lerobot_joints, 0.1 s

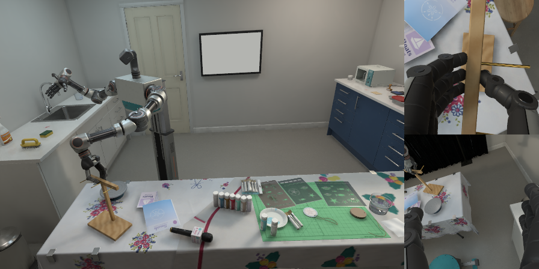R joints -1 63 47 102 -71 86 -110, 454 -491 614, 68 59 -44, 55 -80 -21, 126, tips 0 -75 145, 23 74 147, 0 74 147, -23 74 147. L joints 82 33 -83 52 -120 99 26, 684 403 306, -6 43 -90, 99 15 0, 12, tips 0 17 145, 23 -13 147, 0 -13 146, -23 -13 147. Torso joints 827. Base. Camera 1142 1556 1081, -68 -59 -44, -63 77 -5
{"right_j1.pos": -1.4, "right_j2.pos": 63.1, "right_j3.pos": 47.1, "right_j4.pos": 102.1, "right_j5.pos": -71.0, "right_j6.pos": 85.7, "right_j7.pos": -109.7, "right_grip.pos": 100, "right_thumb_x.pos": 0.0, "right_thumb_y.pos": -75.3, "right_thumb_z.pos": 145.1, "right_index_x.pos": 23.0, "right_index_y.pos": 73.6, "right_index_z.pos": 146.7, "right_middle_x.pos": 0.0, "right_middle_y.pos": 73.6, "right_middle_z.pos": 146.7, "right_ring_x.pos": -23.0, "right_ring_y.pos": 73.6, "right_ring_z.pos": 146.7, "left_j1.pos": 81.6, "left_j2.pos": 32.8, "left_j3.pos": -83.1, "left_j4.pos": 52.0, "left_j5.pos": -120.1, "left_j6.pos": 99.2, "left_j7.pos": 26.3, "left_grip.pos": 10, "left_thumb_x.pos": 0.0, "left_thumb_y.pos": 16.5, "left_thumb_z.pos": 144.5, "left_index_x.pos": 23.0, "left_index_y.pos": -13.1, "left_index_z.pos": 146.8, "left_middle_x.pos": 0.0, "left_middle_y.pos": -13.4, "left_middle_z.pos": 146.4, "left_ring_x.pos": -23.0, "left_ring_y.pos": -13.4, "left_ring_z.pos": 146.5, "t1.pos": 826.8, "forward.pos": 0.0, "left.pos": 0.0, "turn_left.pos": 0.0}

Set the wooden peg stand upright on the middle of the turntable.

{"right_j1.pos": -1.5, "right_j2.pos": 63.0, "right_j3.pos": 47.4, "right_j4.pos": 102.2, "right_j5.pos": -71.0, "right_j6.pos": 85.9, "right_j7.pos": -109.7, "right_grip.pos": 100, "right_thumb_x.pos": 0.0, "right_thumb_y.pos": -75.3, "right_thumb_z.pos": 145.1, "right_index_x.pos": 23.0, "right_index_y.pos": 73.6, "right_index_z.pos": 146.8, "right_middle_x.pos": 0.0, "right_middle_y.pos": 73.6, "right_middle_z.pos": 146.8, "right_ring_x.pos": -23.0, "right_ring_y.pos": 73.6, "right_ring_z.pos": 146.8, "left_j1.pos": 82.3, "left_j2.pos": 33.2, "left_j3.pos": -83.1, "left_j4.pos": 52.9, "left_j5.pos": -120.0, "left_j6.pos": 100.1, "left_j7.pos": 26.4, "left_grip.pos": 0, "left_thumb_x.pos": 0.0, "left_thumb_y.pos": -7.4, "left_thumb_z.pos": 132.5, "left_index_x.pos": 23.0, "left_index_y.pos": 0.7, "left_index_z.pos": 140.8, "left_middle_x.pos": 0.0, "left_middle_y.pos": -0.6, "left_middle_z.pos": 141.2, "left_ring_x.pos": -23.0, "left_ring_y.pos": 0.6, "left_ring_z.pos": 141.5, "t1.pos": 826.8, "forward.pos": -0.2, "left.pos": 0.2, "turn_left.pos": 0.0}
